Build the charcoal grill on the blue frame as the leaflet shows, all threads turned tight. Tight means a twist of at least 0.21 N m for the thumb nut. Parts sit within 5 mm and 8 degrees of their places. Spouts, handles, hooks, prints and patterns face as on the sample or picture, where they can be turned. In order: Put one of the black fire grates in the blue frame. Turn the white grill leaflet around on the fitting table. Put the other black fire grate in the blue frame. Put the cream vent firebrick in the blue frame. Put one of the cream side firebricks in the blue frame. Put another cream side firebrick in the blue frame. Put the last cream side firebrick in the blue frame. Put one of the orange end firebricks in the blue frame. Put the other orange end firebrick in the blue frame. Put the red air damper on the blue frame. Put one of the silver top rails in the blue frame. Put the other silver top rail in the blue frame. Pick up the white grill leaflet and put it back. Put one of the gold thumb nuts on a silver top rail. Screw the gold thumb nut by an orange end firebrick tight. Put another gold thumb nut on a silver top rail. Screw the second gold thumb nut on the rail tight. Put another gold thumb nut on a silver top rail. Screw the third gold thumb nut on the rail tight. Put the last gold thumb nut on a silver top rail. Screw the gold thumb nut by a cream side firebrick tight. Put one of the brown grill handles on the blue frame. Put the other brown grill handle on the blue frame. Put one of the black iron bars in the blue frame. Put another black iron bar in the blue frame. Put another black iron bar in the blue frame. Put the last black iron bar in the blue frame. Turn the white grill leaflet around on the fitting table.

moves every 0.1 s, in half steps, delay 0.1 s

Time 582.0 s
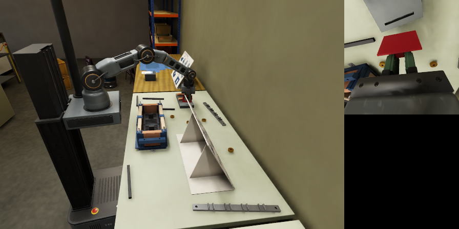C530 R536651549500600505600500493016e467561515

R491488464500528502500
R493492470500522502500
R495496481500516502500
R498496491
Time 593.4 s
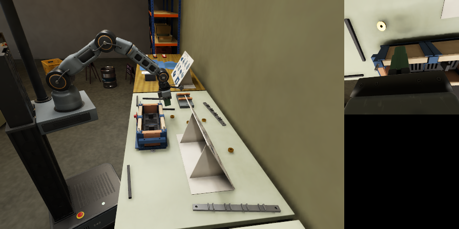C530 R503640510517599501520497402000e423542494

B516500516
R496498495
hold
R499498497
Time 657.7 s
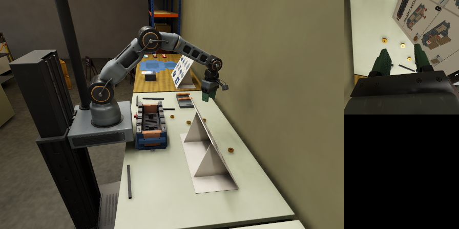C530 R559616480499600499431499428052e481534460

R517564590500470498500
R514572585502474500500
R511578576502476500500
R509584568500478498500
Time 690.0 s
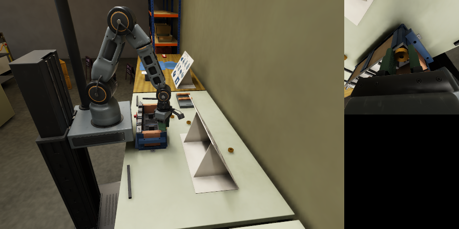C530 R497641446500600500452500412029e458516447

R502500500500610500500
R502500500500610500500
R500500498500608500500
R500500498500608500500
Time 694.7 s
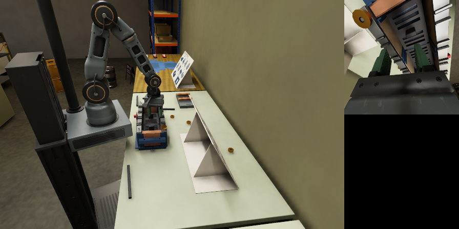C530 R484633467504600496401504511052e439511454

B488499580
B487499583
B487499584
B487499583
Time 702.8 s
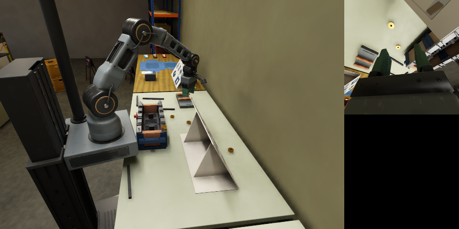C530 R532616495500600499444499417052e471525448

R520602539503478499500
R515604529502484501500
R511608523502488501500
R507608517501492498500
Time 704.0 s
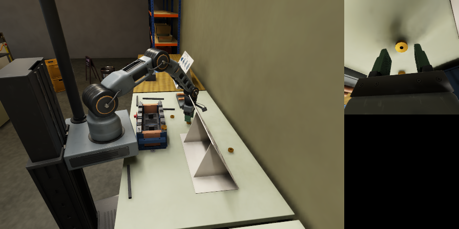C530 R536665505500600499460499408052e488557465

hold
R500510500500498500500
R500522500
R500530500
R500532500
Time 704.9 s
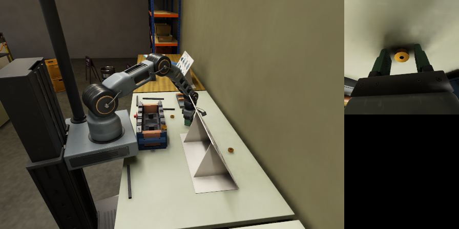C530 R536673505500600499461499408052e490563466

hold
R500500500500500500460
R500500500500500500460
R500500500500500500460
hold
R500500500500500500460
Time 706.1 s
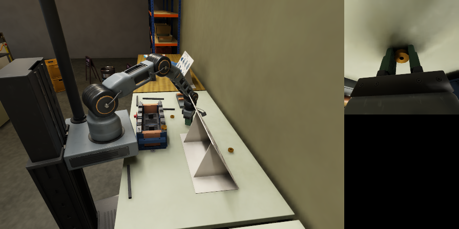C530 R536674505500600499461499408029e490563466

R497468501500498500500
R488444504502490501500
R478428507500482500500
R466426511500474500500
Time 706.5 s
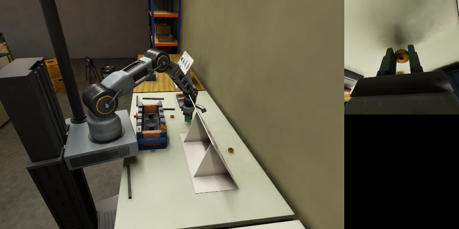C530 R535665506500600500465500406029e488558466

R456432516499466502500
R453444519499464502500
R451454518500462500500
R452462517500462500500
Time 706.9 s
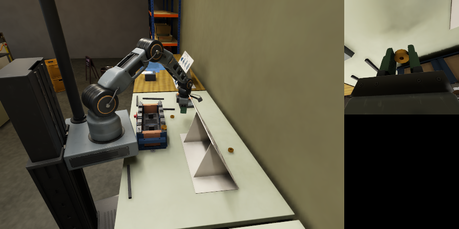C530 R526652509500600500489500401029e481546465

R452466517500462500500
R452470517500464500500
R452472517500464500500
R451474518499462502500
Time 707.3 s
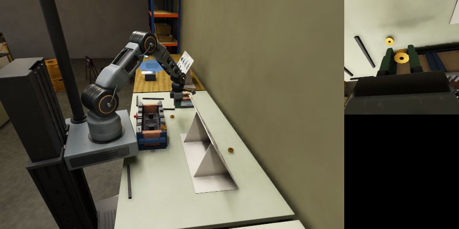C530 R515645513501600500517500401029e474539465

R453476519499462502500
R453478517500464500500
R452478517500462500500
R452478517502462501500
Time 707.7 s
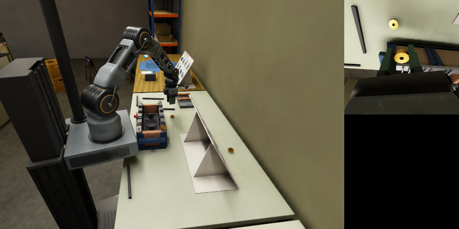C530 R505640517501600500543499410029e467534465

R452480517502464501500
R453484517500464500500
R456488516500464500500
R462492516500470500500
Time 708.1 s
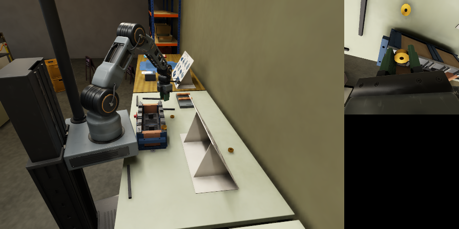C530 R495636521500600500567500425029e461531465

R468496512500478500500
R478504507500484500500
R485510505500488500500
R493508502499494502500
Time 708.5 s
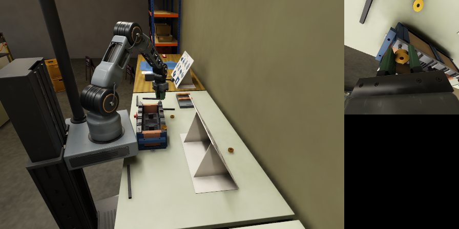C530 R489636523501600500577500437029e458530465

hold
hold
hold
R500504500501500498500
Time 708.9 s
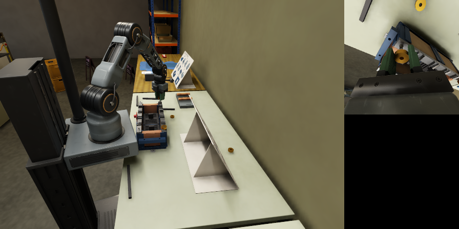C530 R488636523500600500579500438029e458530466

R500508500
R498512499
R499512502
R499512502
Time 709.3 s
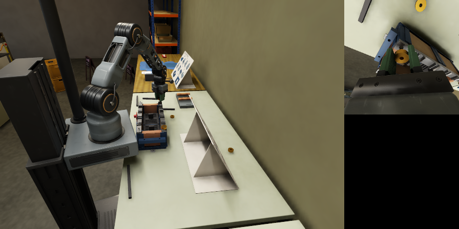C530 R488638523500600500579500438029e458531467

R500510500
R501510498
R501510498
R500510500
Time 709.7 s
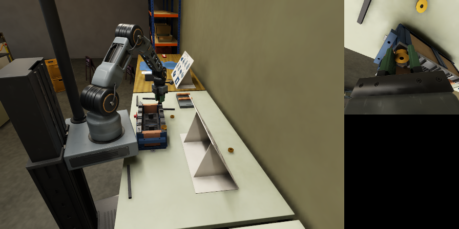C530 R488641523501600500579500438029e459532468

hold
hold
R501500498500526500500
R501500498500556500500
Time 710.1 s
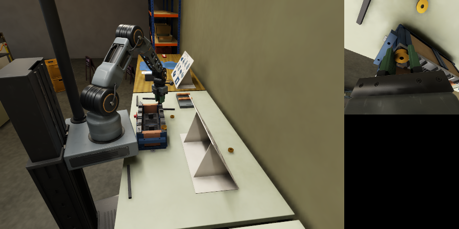C530 R488642524500600500579500438029e459533468

R501500498500580500500
R501500498500592500500
R499500497500598500500
R499500497500602500500
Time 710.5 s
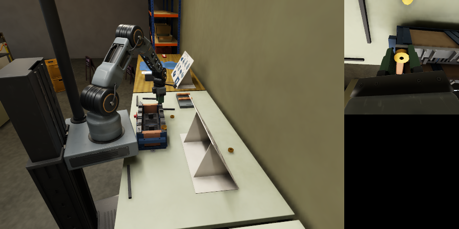C530 R488642524501600500528500404029e459533468

R498500499500602500500
R500500500502600501500
R500500500502600501500
R501500498502600501500
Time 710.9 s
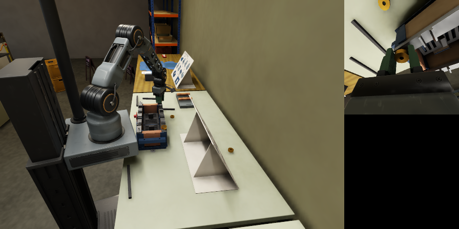C530 R488642524501600500456500410029e459533468

R500500500502600501500
R500500500500600500500
R500500500500602500500
R500500500502598501500
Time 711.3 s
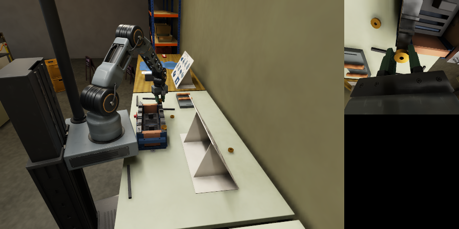C530 R488642523501600500411501454029e459533468

R500500500502586501500
R500500500500568500510
R500500500500540500509
hold
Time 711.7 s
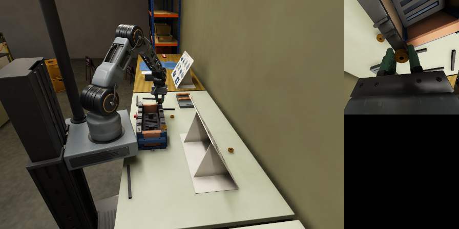C530 R488642523501600500402501519029e459533468

hold
R500500500500500500500
hold
R501500498500496500500
R500500500500470500500
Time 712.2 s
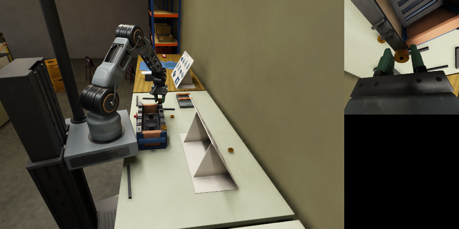C530 R488642523501600500402501522038e459533468

R500498500500442500500
R500498500500416500500
R500500500500400500500
R500500500498392499500
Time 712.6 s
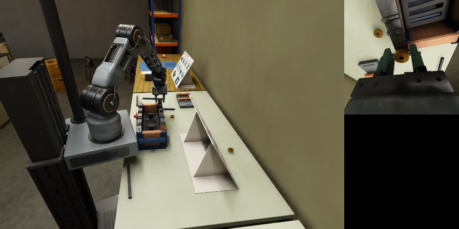C530 R488642523501600500401501484038e459533468

R500500500498390499500
R500500500500390500500
R501500498500390500500
R501500498500390500500
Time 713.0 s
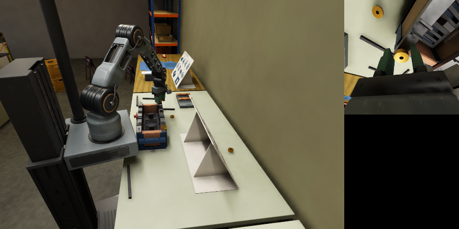C530 R488642524501600500443501418038e459533468

R500500500500390500500
R500500500500390500500
R500500500498390499500
R500500500499392497500
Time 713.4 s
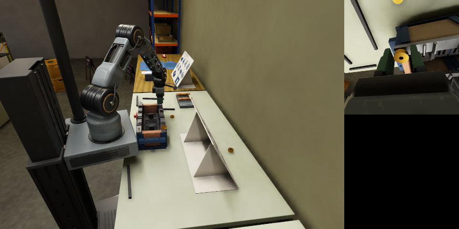C530 R488642523501600500520500402038e459533468

R500500500500392500500
R500500500500390500500
R500500500500390500500
R500500500500390500500
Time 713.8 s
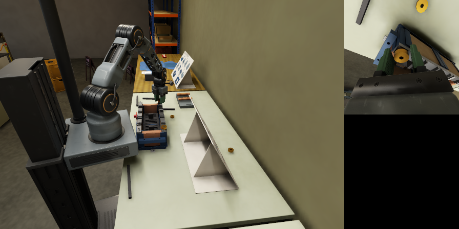C530 R488642523501600500584499446038e459533468

R500498500500390500500
R500500500501392498500
R500500500499392497500
R500500500498390499500
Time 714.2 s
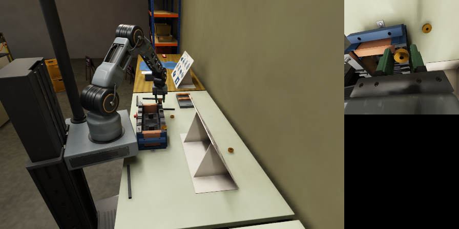C530 R488642523501600500597499523038e459533468

R500500500500390500500
R501500498500390500500
R501500498500390500500
R500498500500390500500
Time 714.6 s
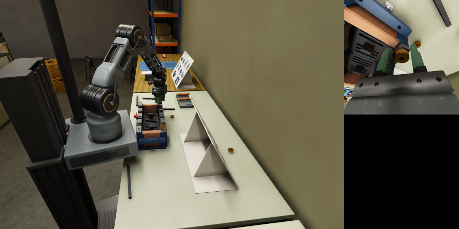C530 R488642523501600500551500586038e459533468

R500500500501392498500
R500500500501392498500
R500500500498392499500
R500500500498406499500
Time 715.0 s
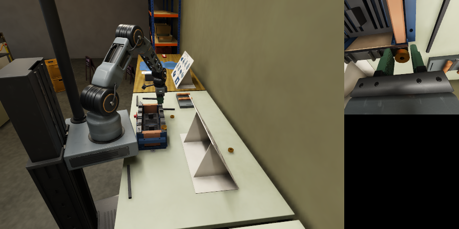C530 R488642523501600500473500596038e459533468

R500500500500426500500
R500500500500456500500
hold
hold
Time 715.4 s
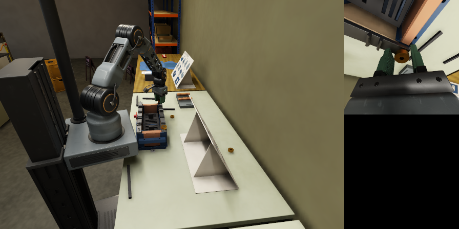C530 R488642523501600500427501568038e459533468

hold
R500500500500500500462
hold
hold
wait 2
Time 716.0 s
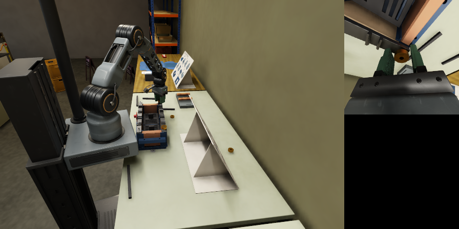C530 R488642524501600500426501568033e459533469

hold
R501500498500516500500
R501500498500544500500
R501500498502572501500
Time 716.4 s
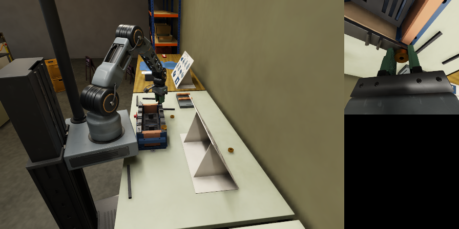C530 R488642524501600500429501571027e459533468

R501500498502594501500
R500498500502606501500
R500498500502608501500
R500498500502610501500
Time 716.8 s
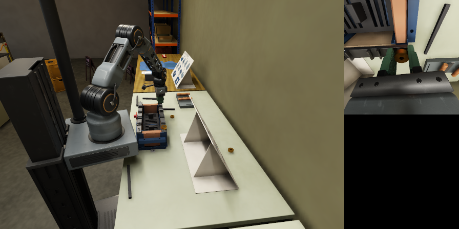C530 R488642524501600500485500599027e459533468

R500498500502610501500
R501498498502610501500
R501498498502610501500
R501498498502610501500
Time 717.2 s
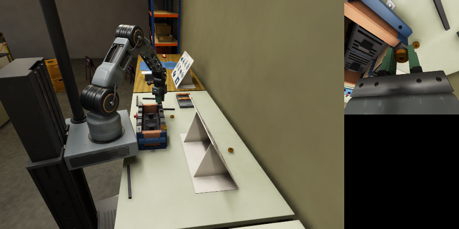C530 R488642524501600499561500579027e459533469

R501498498502610501500
R501498498502610501500
R501498498502610501500
R501498498503610499500
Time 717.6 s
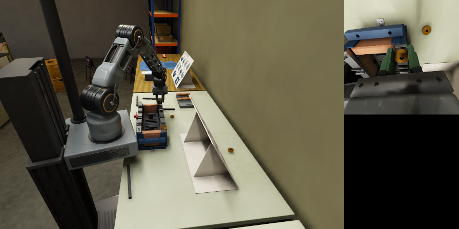C530 R488642524501600499599500511027e459533469

R501498498503608499500
R501498498502610501500
R501498498500610500500
R501498498500610500500
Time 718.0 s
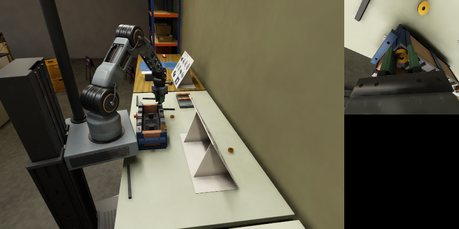C530 R488642524501600500577499436027e459533468

R501498498502610501500
R501498498502610501500
R501498498502610501500
R501498498502610501500
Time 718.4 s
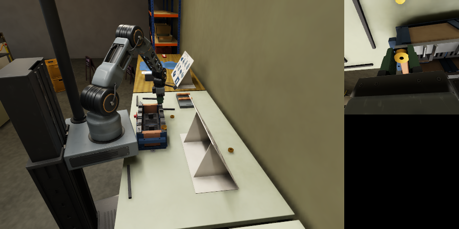C530 R488642524501600500507500400027e459533469

R501498498502610501500
R501498498502610501500
R501498498502610501500
R501498498502610501500
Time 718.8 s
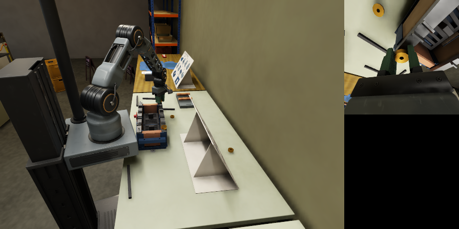C530 R488642524501600499433500426027e459533469

R501498498503610499500
R501498498503600499500
R501496498502586501500
R501496498500560500510
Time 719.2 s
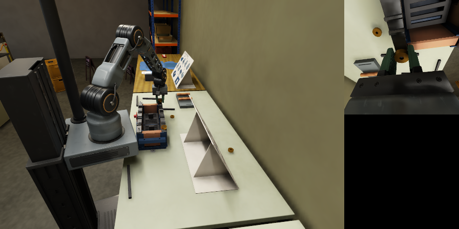C530 R488642524501600500400501495027e459533469

R501496498500528500500
hold
hold
hold
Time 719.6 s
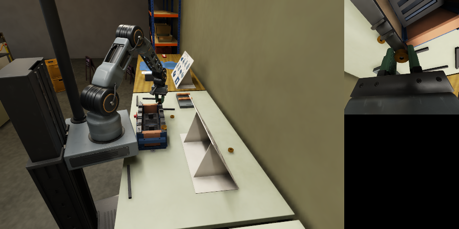C530 R488642524501600500402501522028e459533469

R500500500500500500500
R499502502500484500500
R500500500500456500500
R500500500500428500500
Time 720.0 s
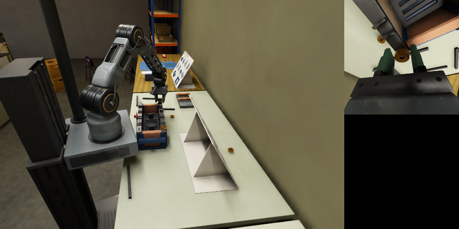C530 R488642523501600500402501518037e459533468

R500500500500406500500
R500500500501394498500
R500500500501392498500
R500500500500390500500
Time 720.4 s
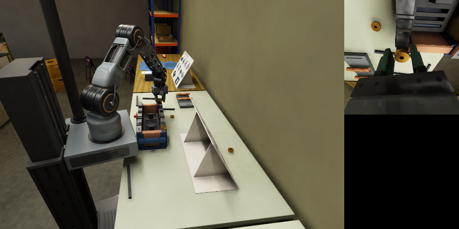C530 R488642523501600500410501456037e459533468

R500500500498390499500
R500500500498390499500
R498498499500390500500
R500500500500392500500
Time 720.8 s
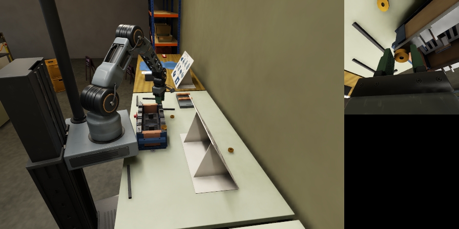C530 R488642524501600500470500405037e459533468

R501500498500392500500
R500500500500390500500
R500500500500390500500
R500500500499390497500
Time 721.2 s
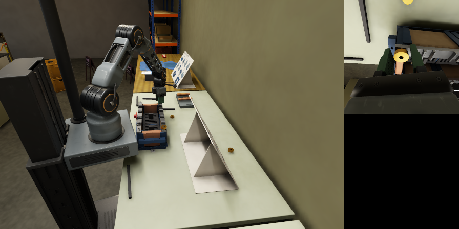C530 R488642523500600500548500412037e459533468

R500500500499390497500
R500498500500390500500
R500498500500392500500
R501500498500392500500
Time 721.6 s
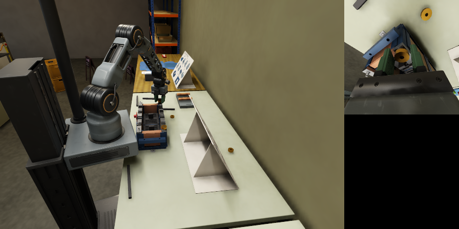C530 R488642523501600500593499464037e459533468

R500500500498390499500
R500500500498390499500
R500500500500390500500
R501500498500390500500
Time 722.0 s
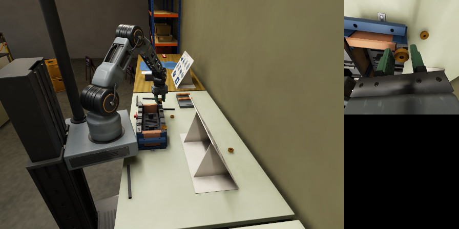C530 R488642524501600500586499551037e459533468

R500500500501390498500
R500500500501390498500
R500500500500390500500
R500500500498392499500
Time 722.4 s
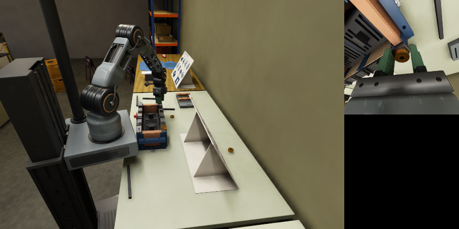C530 R488642523501600500522499597037e459533468

R500500500498392499500
R500500500500398500500
R500500500500412500500
R501500498500440500500
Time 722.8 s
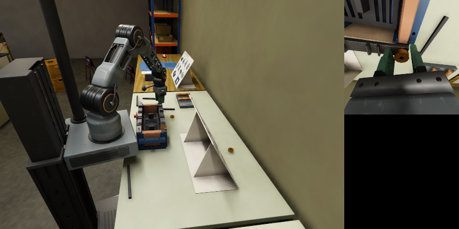C530 R488642523501600500447501585037e459533468

R500498500500472500500
hold
hold
hold
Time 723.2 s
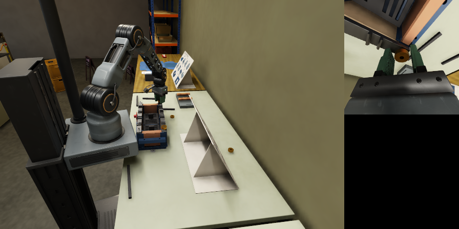C530 R488642523501600500426501567037e459533468

R500500500500502500463
hold
R500500500500500500500
hold
hold
